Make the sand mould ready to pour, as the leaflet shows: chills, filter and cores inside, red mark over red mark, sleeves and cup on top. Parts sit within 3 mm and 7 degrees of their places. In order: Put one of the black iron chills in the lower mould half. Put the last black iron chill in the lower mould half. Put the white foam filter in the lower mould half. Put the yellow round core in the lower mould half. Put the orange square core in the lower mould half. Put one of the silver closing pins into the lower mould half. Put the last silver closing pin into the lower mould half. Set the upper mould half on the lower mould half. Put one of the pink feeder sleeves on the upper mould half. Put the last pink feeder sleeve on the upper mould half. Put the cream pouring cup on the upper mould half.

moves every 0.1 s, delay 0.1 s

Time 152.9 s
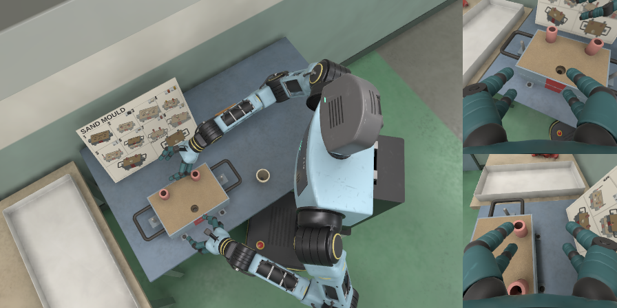C570 R449822357429559461453501588071t519456631i519544631m481544631r481456631e551788422 L480823299436562546558501581073t518545631i519456631m481456631r481545631e584783240

R530495565501514499500e543490534 L553514548500519499500
R531495565501514499500e542485534 L552515548500519499500
R530495565501513500500 L552515548500520499500
R530495565501513499500 L552515548500520500500
R530494564501513499500 L552515548500520500500
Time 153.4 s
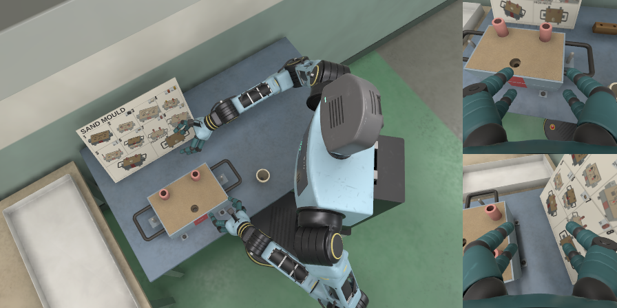C570 R460819382424560475470501595071t519456631i519544631m481544631r481456631e568784435 L499829318449563559576501565073t518545631i519455631m481455631r481545631e587781240

R530494564501514499500 L552515548501519500500
R530494564501514499500e538469526 L552515548501519499500
R530494564501513499500 L552516548500519499500
R528495561501512499500 L551517548500519499500
R525496554500511499500 L549520548500519499500
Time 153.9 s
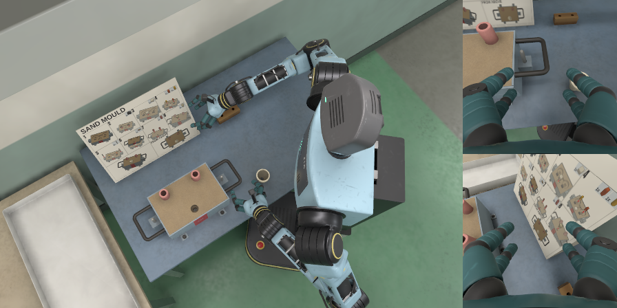C570 R471817408421561489487500599071t519456631i519544631m481544631r481456631e583773446 L519835337465563570590501544073t518545631i519455631m481455631r481545631e588783243

R517497538500508500500 L544523546500519500500e484517516
R510498521 L537527542500518500500
R504499508501503500500 L526530534500515500500
L515530526500511499500
L507523516500507499500
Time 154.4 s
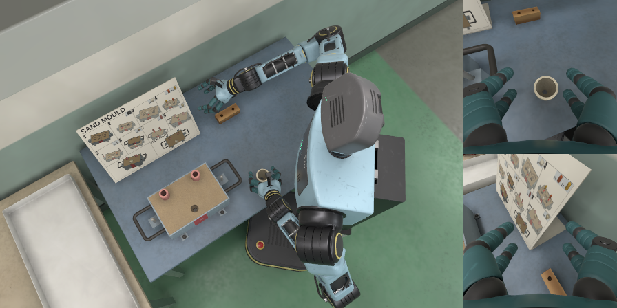C570 R477816423421561496496501600071t519456631i519544631m481544631r481456631e590764450 L536844355482563576598501522073t518545631i519455631m481455631r481545631e583789250

hold
hold
hold
hold
hold
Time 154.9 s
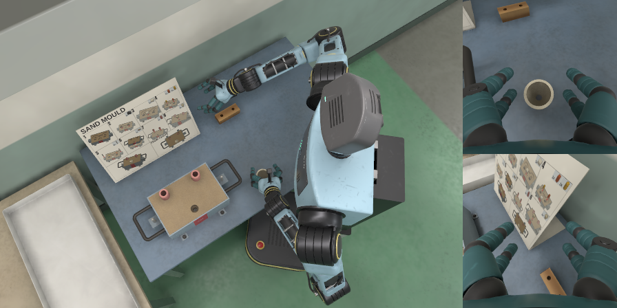C570 R477816423421561498497500600071t519456631i519544631m481544631r481456631e590765450 L537850359487563577599500516073t518545631i519455631m481455631r481545631e579792253

hold
hold
R500499497 L500501498
L500501497
hold
L500500498
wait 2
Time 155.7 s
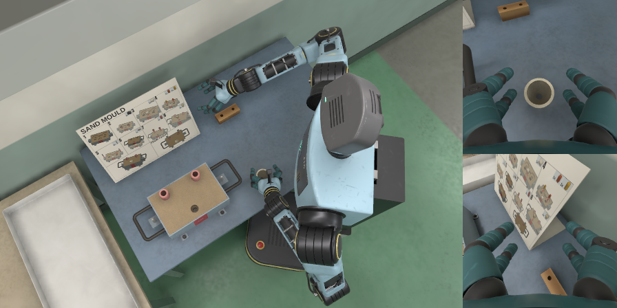C570 R477816422421561498497500600071t519456631i519544631m481544631r481456631e590765450 L537850359488563577599500516073t518545631i519455631m481455631r481545631e578792253

L500506502
L499513504
L499518505
R500500499 L498517505
L499512503
hold
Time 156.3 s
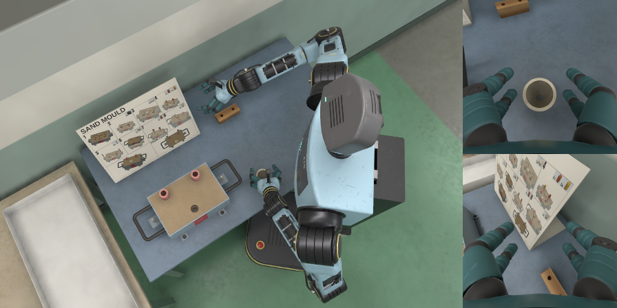C570 R477816422421561498497500600071t519456631i519544631m481544631r481456631e590765450 L537855360488563577599500516073t518545631i519455631m481455631r481545631e577793255

hold
hold
hold
Lt500494500i500506500m500505500r500494500
Lt500488500i500512500m500511500r500488500
Lt500489500m500511500r500488500
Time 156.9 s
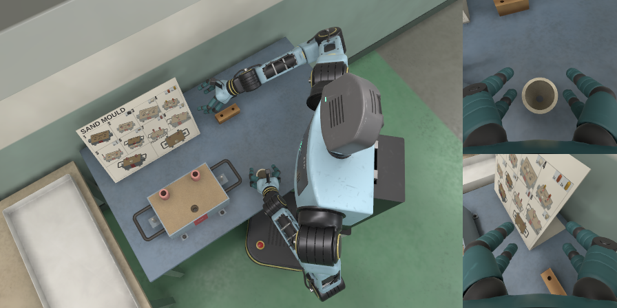C570 R477816422421561498497500600071t519456631i519544631m481544631r481456631e590765450 L537856361488563577599500516071t518544631i519456631m481456631r481544631e576794255

Lt500498500i500504500m500504500r500496500
Lt500493499i500511499m500511499r500489499
Lt500488498i500518497m500518497r500482497
Lt500486497i500521495m500521495r500478495
Lt500504501i500495501m500502500r500499500
